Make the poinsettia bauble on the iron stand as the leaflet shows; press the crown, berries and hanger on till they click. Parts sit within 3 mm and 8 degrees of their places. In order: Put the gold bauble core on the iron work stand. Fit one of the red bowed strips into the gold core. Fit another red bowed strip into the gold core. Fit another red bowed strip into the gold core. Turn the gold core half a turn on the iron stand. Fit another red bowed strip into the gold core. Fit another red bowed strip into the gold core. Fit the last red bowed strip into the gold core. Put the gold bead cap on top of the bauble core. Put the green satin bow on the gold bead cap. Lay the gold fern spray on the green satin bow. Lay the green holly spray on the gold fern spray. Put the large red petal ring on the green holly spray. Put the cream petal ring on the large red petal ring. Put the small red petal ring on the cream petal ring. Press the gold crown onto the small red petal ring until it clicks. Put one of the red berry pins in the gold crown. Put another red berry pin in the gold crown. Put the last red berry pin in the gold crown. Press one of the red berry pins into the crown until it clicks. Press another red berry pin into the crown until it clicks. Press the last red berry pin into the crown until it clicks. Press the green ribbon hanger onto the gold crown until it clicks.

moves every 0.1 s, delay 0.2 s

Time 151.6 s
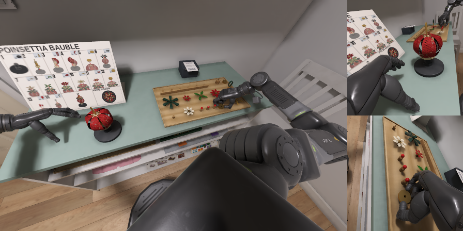C553 R576625363500600500403500525017t517524607i517568608m507544568r490541561l478540555e617573286 L395613314553584499453529416096t515512623i521394624m504394625r487393622l472396602e391586229 E457549

R500491499
R500492499
R500494499
R499496500
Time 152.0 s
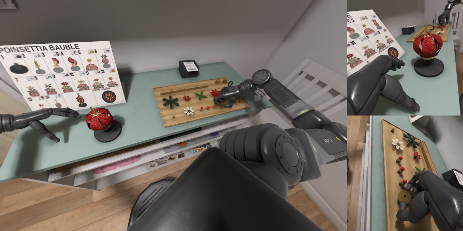C553 R576622363500600500403500525017t517524607i517568608m507544568r490541561l478540555e617573286 L395613314553584499453529416096t515512623i521394624m504394625r487393622l472396602e391586229 E457549

hold
hold
hold
R498493498
R496486498
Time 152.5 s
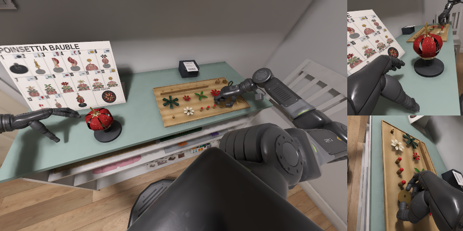C553 R576621363500600500403500525017t517524607i517568608m507544568r490541561l478540555e617572286 L395613314553584499454529416096t515512623i521394624m504394625r487393622l472396602e391586229 E457549

R487478495
R477471493499501501500e500498502
R465468489
R457469487499502501500
